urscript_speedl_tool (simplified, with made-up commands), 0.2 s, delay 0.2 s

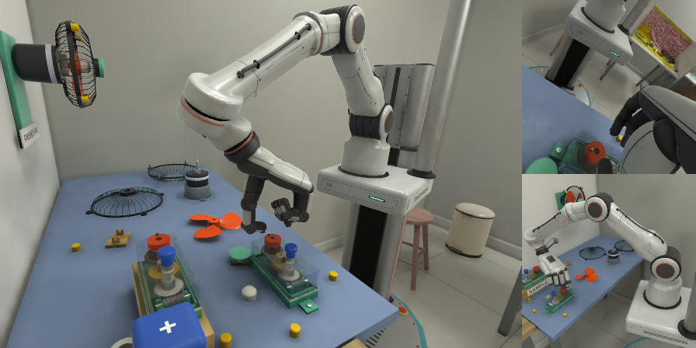R 42 276 506, 4 100 -1, 91 -3 42, 24, tips 23 35 155, 24 99 156, 9 62 105, -14 57 93, -30 55 84. Base. Camera 1176, 1 29 96, 100 -4 0

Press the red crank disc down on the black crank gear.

speedl(in_tool([0.000, 0.000, 0.000, 0.00, 0.00, 0.00]), a=5)
rq_move(205)
set_thumb([0.000, 0.000, 0.000])
set_index([0.000, 0.000, 0.000])
set_middle([0.000, 0.000, 0.000])
set_ring([0.000, 0.000, 0.000])
set_little([0.000, 0.000, 0.000])
set_base([0.000, 0.000, 0.00])
